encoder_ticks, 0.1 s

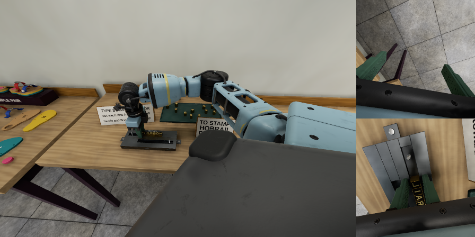R joints 111 47 -90 95 -94 87 14, 538 -263 36, 1 0 -100, 57 -83 0, 27. L joints 148 55 -88 107 -63 111 -123, 419 285 313, 0 0 -100, 0 100 0, 110. Torso joints 411. Base. Head -52 41. Camera 163 -67 465, 46 -59 -66, -79 -61 0
3315,2578,1025,3130,981,3034,2210,27,3733,2673,1050,3263,1334,3313,653,110,411,0,0,2048,1453,2519

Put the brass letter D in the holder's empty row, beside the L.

3331,2596,1035,3141,994,3054,2201,27,3734,2673,1050,3263,1334,3313,654,110,411,0,0,2048,1454,2518
